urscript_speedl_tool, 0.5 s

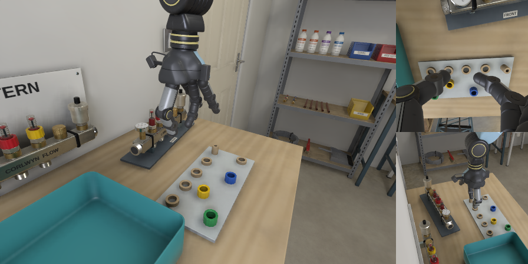R -26 223 478, 0 100 1, 55 -1 83, 40, tips 0 -33 176, 30 125 157, 0 31 178, -30 123 158. Camera 378, 3 45 89, 100 -7 0

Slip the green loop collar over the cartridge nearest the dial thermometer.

speedl(in_tool([-0.186, -0.105, 0.062, 0.01, 0.00, 0.93]), a=5)
rq_move(187)
set_thumb([0.000, 0.000, 0.000])
set_index([0.000, 0.000, 0.000])
set_middle([0.000, 0.000, 0.000])
set_ring([0.000, 0.000, 0.000])
